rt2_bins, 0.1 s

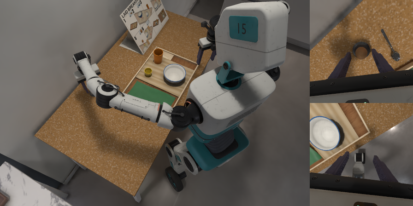R 350 -159 164, 0 0 -100, -15 -99 0, 80. L 569 472 47, 0 0 -100, 3 -100 0, 69. Base. Camera -221 526 1116, 42 -26 -87, -50 -87 2

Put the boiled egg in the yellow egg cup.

0 128 128 128 128 128 128 96 127 128 127 128 128 128 117 128 128 128
